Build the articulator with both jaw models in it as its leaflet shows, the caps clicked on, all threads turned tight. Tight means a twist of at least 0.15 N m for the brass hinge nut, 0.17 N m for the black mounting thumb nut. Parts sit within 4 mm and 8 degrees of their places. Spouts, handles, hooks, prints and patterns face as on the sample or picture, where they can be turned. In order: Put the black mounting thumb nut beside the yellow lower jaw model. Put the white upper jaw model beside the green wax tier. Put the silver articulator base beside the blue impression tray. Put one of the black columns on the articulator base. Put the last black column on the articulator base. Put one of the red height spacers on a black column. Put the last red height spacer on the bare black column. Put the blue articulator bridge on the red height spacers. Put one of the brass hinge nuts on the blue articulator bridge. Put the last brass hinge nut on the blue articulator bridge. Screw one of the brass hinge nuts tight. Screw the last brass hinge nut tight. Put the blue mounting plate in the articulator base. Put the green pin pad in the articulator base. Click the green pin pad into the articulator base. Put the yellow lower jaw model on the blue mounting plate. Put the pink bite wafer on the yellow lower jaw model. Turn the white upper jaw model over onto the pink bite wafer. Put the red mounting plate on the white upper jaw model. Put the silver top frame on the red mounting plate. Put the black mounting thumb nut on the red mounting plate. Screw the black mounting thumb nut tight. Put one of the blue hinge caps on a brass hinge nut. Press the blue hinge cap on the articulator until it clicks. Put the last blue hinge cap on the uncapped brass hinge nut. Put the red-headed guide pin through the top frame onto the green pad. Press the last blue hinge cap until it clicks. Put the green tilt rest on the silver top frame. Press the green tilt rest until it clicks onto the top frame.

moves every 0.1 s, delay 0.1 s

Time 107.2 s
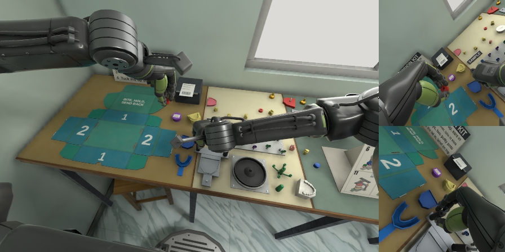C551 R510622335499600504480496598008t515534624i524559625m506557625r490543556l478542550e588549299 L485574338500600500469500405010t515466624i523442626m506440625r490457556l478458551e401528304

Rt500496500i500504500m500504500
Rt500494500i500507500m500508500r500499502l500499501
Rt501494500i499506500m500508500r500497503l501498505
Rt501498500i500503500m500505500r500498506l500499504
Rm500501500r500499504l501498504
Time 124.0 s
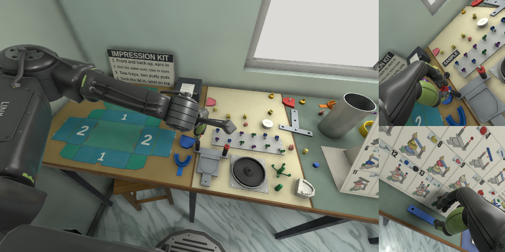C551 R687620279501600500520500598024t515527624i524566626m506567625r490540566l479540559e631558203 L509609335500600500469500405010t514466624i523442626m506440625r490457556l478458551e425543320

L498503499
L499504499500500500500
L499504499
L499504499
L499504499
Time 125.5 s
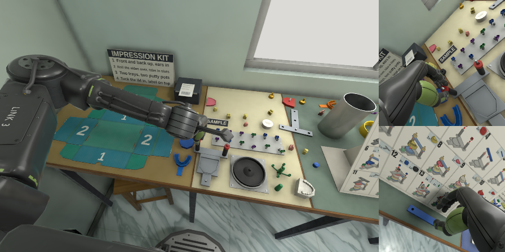C551 R687620279501600500520500598024t515527624i524566626m506567625r490540566l479540559e631558203 L509617335500600500469500405010t514466624i523442626m506440625r490457556l478458551e426548321

L499503500
L499502499
hold
hold
hold
R497499496 Lt500494499i500503499m500503499
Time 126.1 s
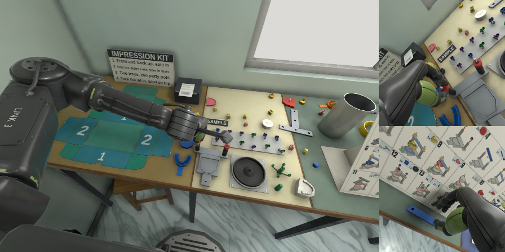C551 R687620279501600500520500598024t515527624i524566626m506567625r490540566l479540559e631558203 L509618335500600500469500405010t514466624i523442626m506440625r490457556l478458551e426549321

R495501493 L499499500t501500500i500501500m500501500
R494503489500501501500 L499495500t500502500i500498500m500498500
R493503488t500494500i500506500m501506501e495508490 L498490499t500504500i500495500m500495500
R494502489t500482500i500518500m501517501 L496481499t500506500i500491500m500493500r500501502l500501501
R495501491t500471500i500529499m500528500 L494473501i500492500m500493500r500502506l501502505
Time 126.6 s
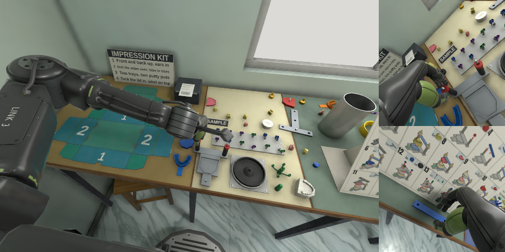C551 R684622274500600500521500598036t515522625i524572626m506573626r490540566l479540559e629561198 L508614335500600500469500405019t514470625i524438626m506436625r490458556l478458551e425547320

Rt500466499i500530500m500533500 L489466503t501503500i500496500m500498500r500501504l500501504e488477495
R498499498t500476498m500524499 L483461504500501500500r500501503l501502504e482473491
Ri500509499 L480458504t500499500r500501505l500501504
Ri500504498 L477458505500501500500l501501504
L477460506r500500504l500499503
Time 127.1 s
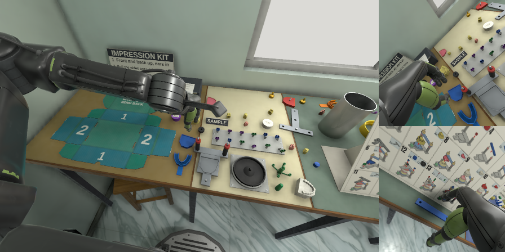C551 R684622273500600500521500598096t515488623i524601626m507606625r490540566l479540559e629561197 L499592338500600500468500405024t515473625i524434626m506433625r490460564l478461558e414534315

L480464505500501500500l501500502
L485472504r500500501l500500501
R499499499 L490482502e492489493
L495492501e497493497
hold
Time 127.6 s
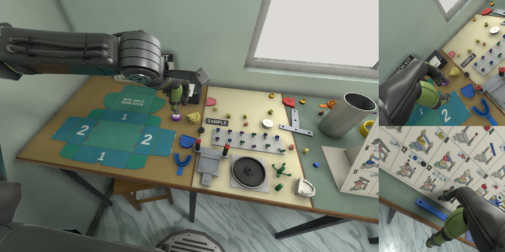C551 R684622273500600500521500598096t515488623i524601626m507606625r490540566l479540559e629561197 L493580340500600500467500406024t515472625i524434626m506434625r490460566l478461559e407529310

hold
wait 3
R498498499
hold
hold
hold
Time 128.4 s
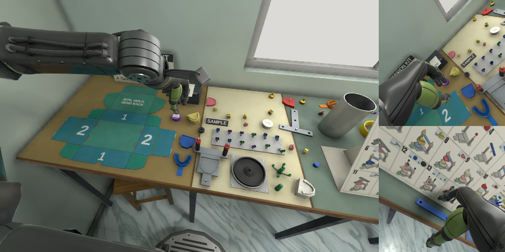C551 R684622273500600500521500598096t515488623i524601626m507606625r490540566l479540559e629561197 L493580340500600500467500406024t515472625i524434626m506434625r490460566l478461560e407529309

hold
Ri500504499m500498500
Ri497504498m499480499
Ri494504498m498456486
Ri493502499m499445462
Ri495503498m501458456
Rm501481467
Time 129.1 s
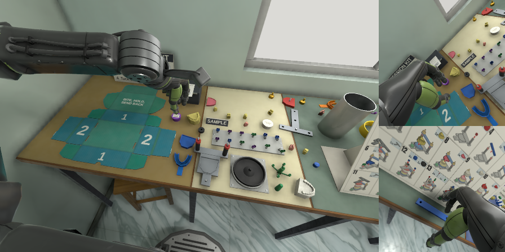C551 R684622273500600500521500598073t515488623i517603625m505548592r490540566l479540559e629561197 L493580340500600500467500406024t515472625i524434626m506434625r490460566l478461560e407529310

Rm501495486
Rm500499494
Rm500500496
hold
Rt500510501i499496500
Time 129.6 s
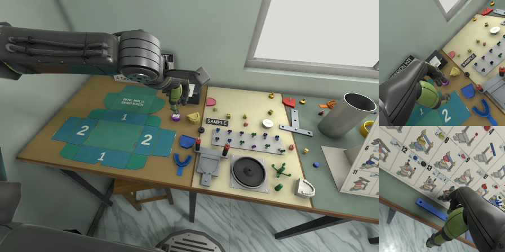C551 R684622273500600500521500598069t515488623i516601625m506543576r490540566l479540559e629561197 L493580340500600500467500406024t515472625i524434626m506434625r490460566l478461560e407529309

hold
Rt500509501
Rt500506501i500502499
hold
Rt500502500i500507498
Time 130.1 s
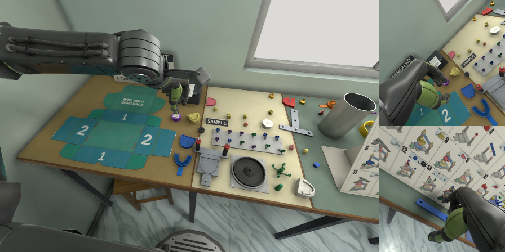C551 R684622273500600500521500598052t515501625i515593627m506544575r490540566l479540559e629561197 L493580340500600500467500406024t515472625i524434626m506434625r490460566l478461560e407529309

Rt500505500i500503499m500500499r500500499
Rt500500499i500504498r499500500
Rt500499500
Ri500504498r500500501
Ri500504498
Ri500504498
Ri500504498
Rt500502500i500506498
Rt500507501i500502500m500500499r500501498l500500499
Rt499500500i500504498m500500501r500501500l500499500
Rm500500501
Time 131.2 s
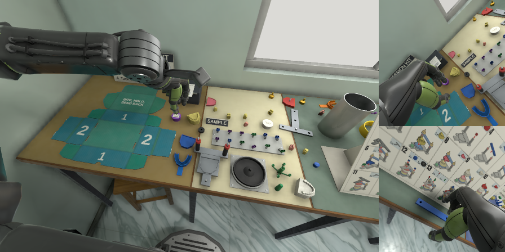C551 R684622273500600500521500598050t515504625i515594627m506544573r490540565l479540559e629561197 L493580340500600500467500406024t515472625i524434626m506434625r490460566l478461560e407529309

Rt500496499i500501498r500500501
Ri500497499
Rt501502500i500497501
Rt500508500i500492501m500500498r500500498l500501499
Rt499500500i500499500m501500500r500499500l500501500
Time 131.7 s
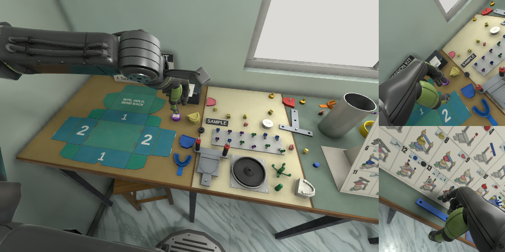C551 R684622273500600500521500598052t515501624i515594625m506544575r490541566l479539559e629561197 L493580340500600500467500406024t515472625i524434626m506434625r490460566l478461560e407529309

R498499499t500498500
R498500499m500500501r500500501l500500501
R499502499
R499504499t500499500
R499506500
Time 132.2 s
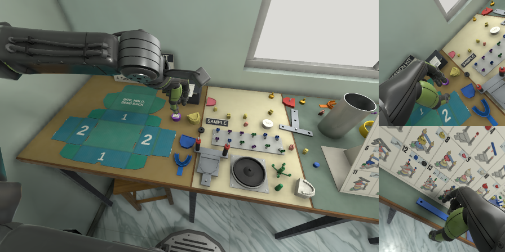C551 R684623272500600500521500598051t515502624i515592625m506544574r490540566l479539560e629561197 L493580340500600500467500406024t515472625i524434626m506434625r490460566l478461560e407529310

R499506500
R499506499
R500506499500500499500
R499505499
R499503499
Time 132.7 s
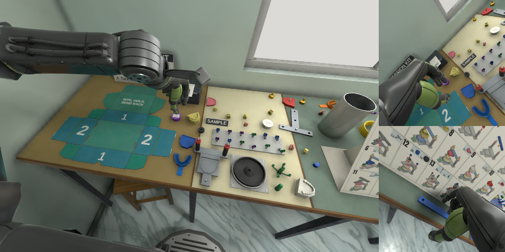C551 R684627272500600500521500598052t515501624i515592625m506544574r490540566l479539560e629561198 L493580340500600500467500406024t515472625i524434626m506434625r490460566l478461560e407529309

hold
R499499500
hold
hold
hold
R498501499
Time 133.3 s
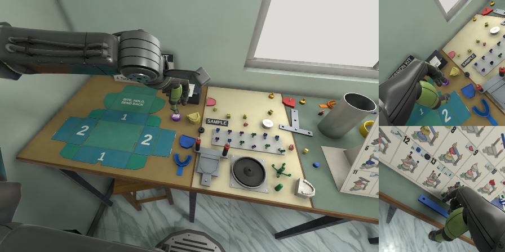C551 R684629273500600500521500598052t515501624i515592625m506544574r490540566l479539560e629562198 L493580340500600500467500406024t515472625i524434626m506434625r490460566l478461560e407529309

R498503499
R499506499
R499508499
R499507500
R499505500
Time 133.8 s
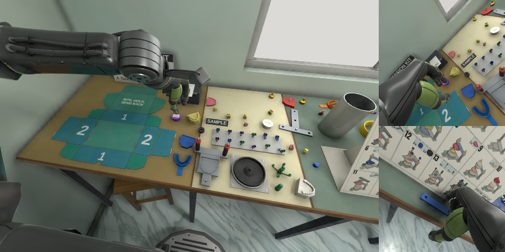C551 R684632272500600500521500598052t515501624i515592625m506544574r490540566l479539560e629562199 L493580340500600500467500406024t515472625i524434626m506434625r490460566l478461560e407529309

R499502499
R499499498501500500500
R498499495
R497498492
R497498490
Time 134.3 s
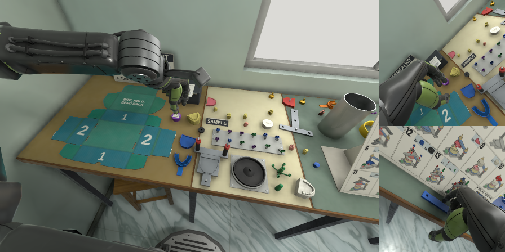C551 R684633271500600501521499598052t515501624i515593625m506544574r490540566l479539560e629563198 L493580340500600500467500406024t515472625i524434626m506434625r490460566l478461560e407529309

R497499490
hold
R498498498
R498496500
R499493500
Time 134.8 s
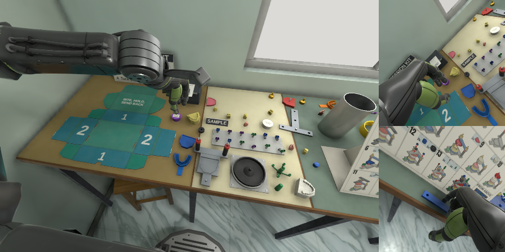C551 R683633269500600500521500598052t515501624i515593625m506544574r490540566l479539560e628564196 L493580340500600500467500406024t515472625i524434626m506434625r490460566l478461560e407529310

R499491501
R499492501
R499495500
hold
hold
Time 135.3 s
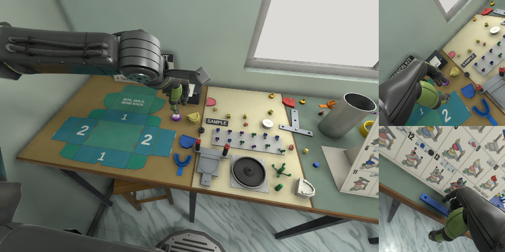C551 R683631269500600500521499598052t515501624i515593625m506544574r490540566l479539560e628563195 L493580340500600500467500406024t515472625i524434626m506434625r490460566l478461560e407529310

Rt500502499i500495497
Rt501508495i500487485
Rt500511487i500487483
Rt501511483i501490486
Rt500509487i501491495
Rt501511493i501490499
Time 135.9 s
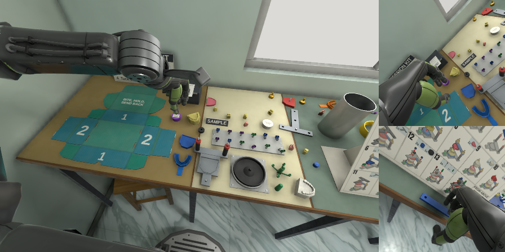C551 R683631269500600500521500598031t516514611i516577608m506544574r490540566l479539560e628563195 L493580340500600500467500406024t515472625i524434626m506434625r490460566l478461560e407529310

Rt501510498i501495500
Rt501504499i501496500
Rt500501500i500498500
hold
Rt500503500
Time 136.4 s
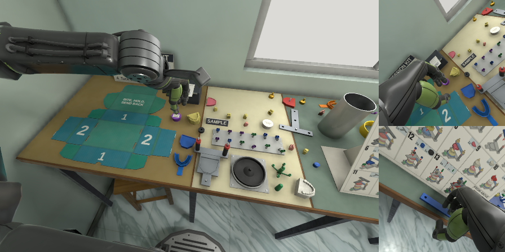C551 R683631269500600500521500598018t517523607i517568608m506544574r490540566l479539560e628563195 L493580340500600500467500406024t515472625i524434626m506434625r490460566l478461560e407529310

Rt500501499i500498499
Rt500503498i501496498m500500498r500500498l500500498
R499498501t500501500i500499500m500500499r499500500l501500500
R500499503i500501501m500500501
R500499503m500500501r500500501l500500501
R500499503
R499499503i500501500
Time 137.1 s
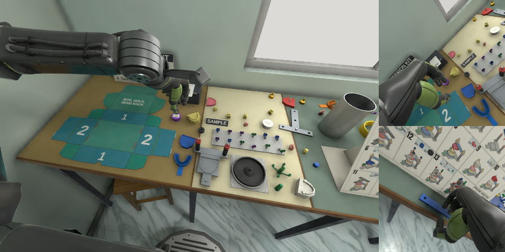C551 R683631270500600500521500598014t517526606i517567608m506543574r490540566l479539560e628562196 L493580340500600500467500406024t515472625i524434626m506434625r490460566l478461560e407529310

R499499504
R499499503
R500499503
R500499503
R500499503
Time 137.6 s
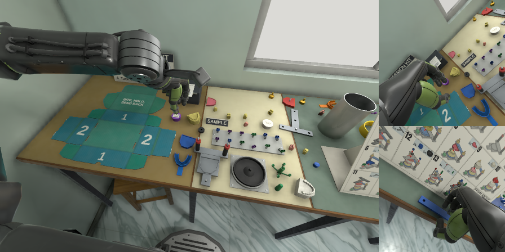C551 R684631272500600500521500598015t517526606i517568608m506543574r490540566l478539560e629562198 L493580340500600500467500406024t515472625i524434626m506434625r490460566l478461560e407529309

R500499503
R499498503
R499499503
R499499503
R500499503
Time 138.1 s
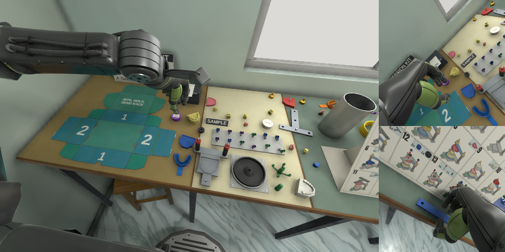C551 R684632274500600500521500598015t517526606i517568608m506543574r490540566l478539560e630561200 L493580340500600500467500406024t515472625i524434626m506434625r490460566l478461560e407529309

R500499503
hold
hold
hold
R499502499
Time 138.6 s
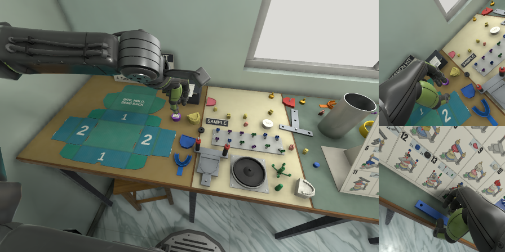C551 R684632276500600500521500598015t517526606i517568608m506543574r490540566l478539560e631561202 L493580340500600500467500406024t515472625i524434626m506434625r490460566l478461560e407529309

R499506499
R499509500
R499511500
R500508499e503496507
R499504499e504489507
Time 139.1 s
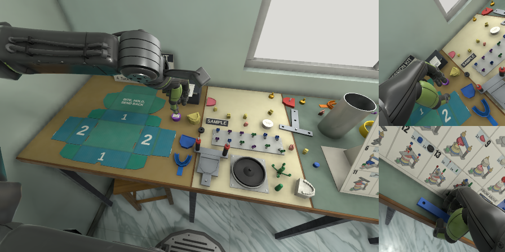C551 R685637276500600500521500598015t517526606i517568608m506543574r490540566l478539560e631561204 L493580340500600500467500406024t515472625i524434626m506434625r490460566l478461560e407529309

L498499499
hold
hold
Rt501505500i501495500
hold
Ri500495500
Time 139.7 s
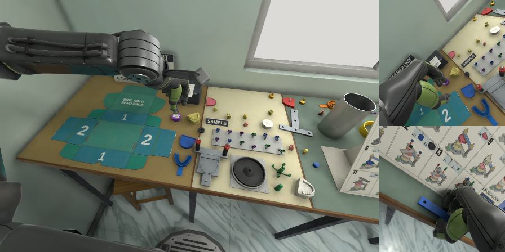C551 R685638276500600500521499598012t517528607i518566608m506543574r490540566l478539560e632559205 L493580340500600500467500406024t515472625i524434626m506434625r490460566l478461560e407529309

Rt500502500i500495500
Ri500495500
Rt500499499i500498499
Rt500503498i501495497m500500498r500500498l501500498
Rt501508496i502492495m500500497r500500497
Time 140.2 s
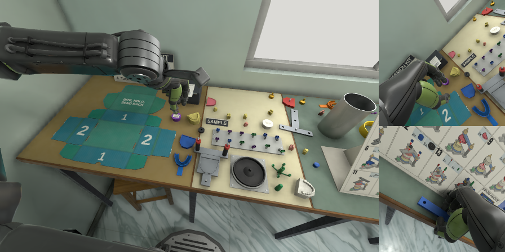C551 R685638276500600501521499598007t517530607i518561609m506543574r490540566l478539560e632559205 L493580340500600500467500406024t515472625i524434626m506434625r490460566l478461560e407529309

Rt501510496i502492495m500500497l501500497
Rt501511496i502489495m500500497r500500497
Rt501511495m500500497r500500497l500500497
Rm500500497r500500497
Rm500500497r500500497l500500498
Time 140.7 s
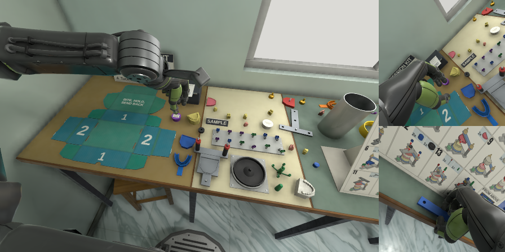C551 R685638276500600500521499598006t518531606i519561608m506543569r490540561l479539556e632559205 L493581340500600500467500406024t515472625i524434626m506434625r490460566l478461560e407529309

Ri502488494m500500497r500500497l500501498
R498494499
R498488499m500500497r500501498l500501498
R498479500
R495473501
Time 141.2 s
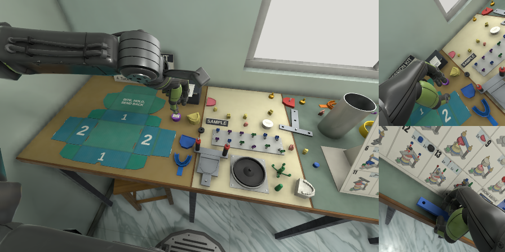C551 R684636276500600500521500598006t518531607i520561609m506544565r490540558l479540553e632558204 L493581340500600500467500406024t515472625i524434626m506434625r490460566l478461560e407529309

R485474503m500501498r499501499l500501499
R474479506
R463486509
R453492512m500501500r500501499
R449494513e494496486
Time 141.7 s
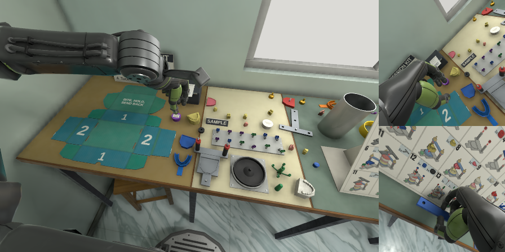C551 R672624279501600500521499598006t518532607i520561609m506545563r490541557l478542552e628556194 L493580340500600500467500406024t515472625i524434626m506434625r490460566l478461560e407529309

R448495513e495496489
R448495513499501501500e497496493
R448494513e499498498
R448495514500500500500e500501500
R448495514
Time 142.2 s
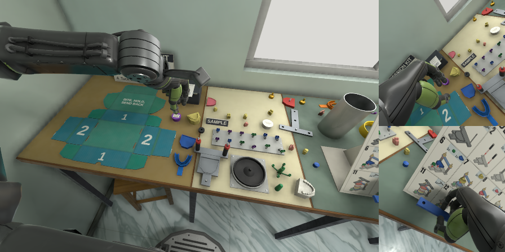C551 R647622286500600500521500598006t518532607i520561609m506545563r490542556l478542551e627554191 L493580340500600500467500406024t515472625i524434626m506434625r490460566l478461560e407529309

R448495514
R448495513
R449495513e508502519
R448495513
R449494514
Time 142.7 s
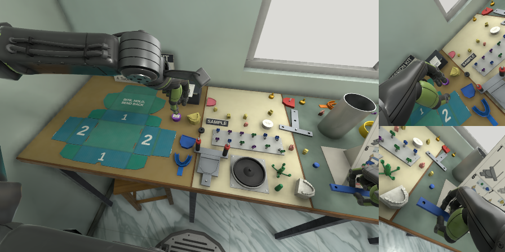C551 R618620293501600500521500598006t518532607i520561609m506545563r490542556l478542551e630554197 L493581340500600500467500406024t515472625i524434626m506434625r490460566l478461560e407529309

R449494515
R449493517
R450493519500501501500
R451493521
R452492521
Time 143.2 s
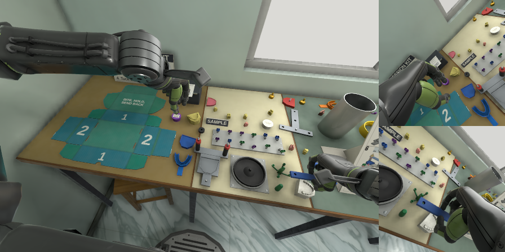C551 R591617302500600500521500598006t518532607i520561609m506545563r490542556l478542551e636548223 L493581340500600500467500406024t515472625i524434626m506434625r490460566l478461560e407529309

R451492520
R450492520
R451492521
R451492521
R451492521e463493558
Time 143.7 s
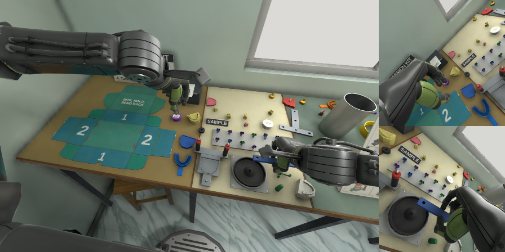C551 R564614314500600500522500598006t518532607i520561609m506545563r490542556l478542551e628543262 L493581339500600500467500406024t515472625i524434626m506434625r490460566l478461560e407529309

R451492521t502510495i501488493r500501499e458492553
R452491521e458496545
R452492521e458498539
R453493520e456498534
R456494519e459499528
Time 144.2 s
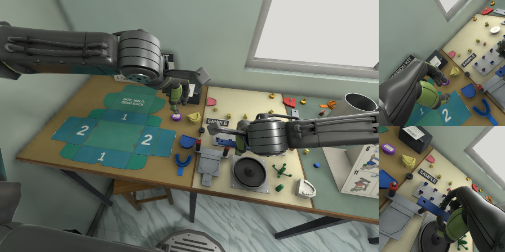C551 R535610326500600500522500598006t519531607i520560609m506545563r490543556l478542551e601540292 L493580339500600500467500406024t515472625i524434626m506434625r490460566l478461560e408528309

R465500514e467503520
R476505509
R488508504
R497507501
R501504499
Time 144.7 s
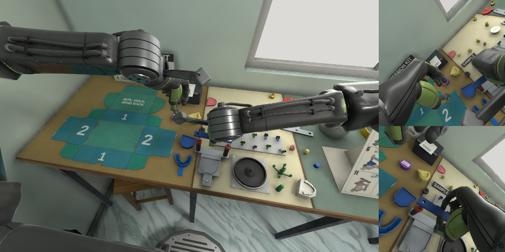C551 R521611332500600500522500598006t519531607i520560609m506545563r490543556l478542551e590542298 L493580339500600500467500406024t515472625i524434626m506434625r490460566l478461560e408528309

R502501499
hold
hold
hold
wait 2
R502499499
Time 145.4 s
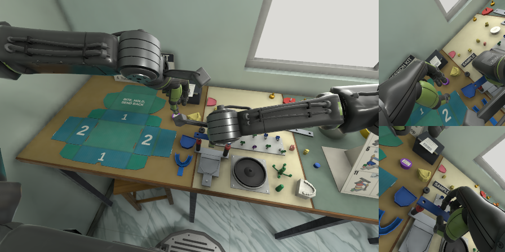C551 R521613333500600500522500598006t519531607i520560609m506545563r490543556l478542551e589543299 L493580339500600500467500406024t515472625i524434626m506434625r490460566l478461560e408528309

hold
hold
hold
R502498498
hold
R503499498501499500500
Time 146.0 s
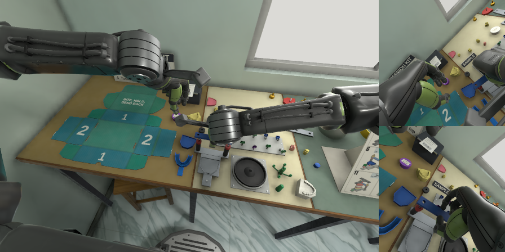C551 R522612332500600500522500598006t519531607i520560609m506545563r490543556l478542551e590543298 L493580339500600500467500406024t515472625i524434626m506434625r490460566l478461560e408528309

hold
R502500498501499501500
hold
R501500498
hold
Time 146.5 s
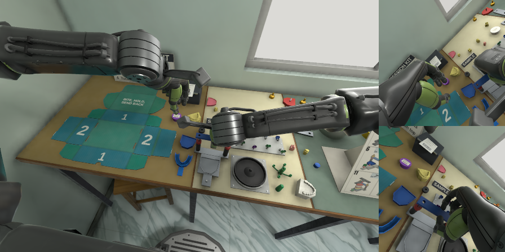C551 R523613332499600502520499598006t519531607i520560609m506545563r490543556l478542551e591543298 L493580339500600500467500406024t515472625i524434626m506434625r490460566l478461560e408528309

R501499499
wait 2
R500500499
R500502499
R500503499
R500504499
R500504499
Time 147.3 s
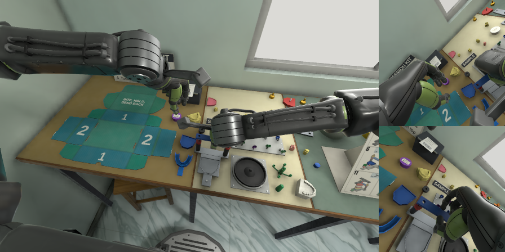C551 R523614332499600501520499598006t519531607i520560609m506545563r490543556l478542551e591544298 L493580339500600500467500406024t515472625i524434626m506434625r490460566l478461560e408528309

R501504499
R501504499
R501504499
R500503499
R500503499
